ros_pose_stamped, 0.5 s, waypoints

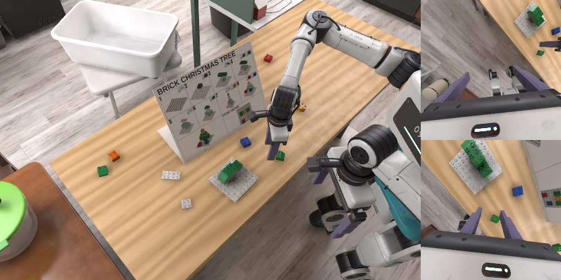R 458 -170 92, 1 0 -100, -11 -99 0, 54. L 420 132 289, 0 0 -100, 0 -100 0, 128. Base. Camera 738 399 1001, -7 -57 -82, -99 13 0
right_pose: {position: {x: 0.4583, y: -0.1701, z: 0.0915}, orientation: {x: 0.998, y: -0.057, z: 0.003, w: 0.000}}
right_gripper: {position: 0.0538}
left_pose: {position: {x: 0.4202, y: 0.1315, z: 0.2892}, orientation: {x: 1.000, y: 0.001, z: 0.000, w: 0.001}}
left_gripper: {position: 0.1280}
base: {forward: 0.0000, left: 0.0000, turn_left: 0.000}

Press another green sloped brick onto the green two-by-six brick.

right_pose: {position: {x: 0.4010, y: -0.1911, z: 0.0513}, orientation: {x: 0.981, y: -0.194, z: -0.001, w: -0.001}}
left_pose: {position: {x: 0.4202, y: 0.1316, z: 0.2892}, orientation: {x: 1.000, y: 0.001, z: 0.000, w: 0.000}}
